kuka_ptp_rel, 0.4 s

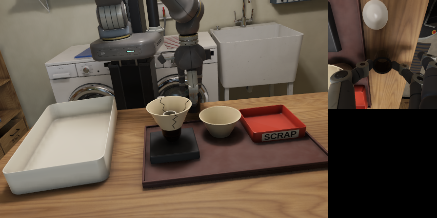R joints -16 37 38 111 -46 49 -129, 408 366 82, 0 0 -100, -99 -16 0, 41, tips 0 -33 176, 30 94 176, 0 31 178, -30 102 174. Torso joints 790. Camera 1251 458 440, -88 -21 -42, -17 98 -11

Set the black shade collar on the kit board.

PTP_REL {A1 -1.75, A2 2.10, A3 -1.62, A4 0.60, A5 -1.49, A6 -2.91, A7 3.29}
GRIP(26.5)
